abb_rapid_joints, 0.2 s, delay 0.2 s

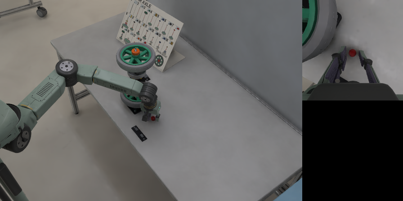R joints -16 93 99 86 101 81 92, 795 -238 25, 24 7 -97, 27 -96 0, 36. Torso joints 606. Base. Camera -48 -869 1334, 53 40 -75, 60 -80 0
MoveAbsJ [-16.2,92.7,99.0,86.4,101.1,80.5,92.2], vmax, fine, tool0;
g_MoveTo 35.6;
Set_torso [606.5];
Set_base [0.0,0.0,0.0];

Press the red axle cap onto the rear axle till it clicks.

g_MoveTo 11.5;
Set_base [0.1,0.0,0.0];
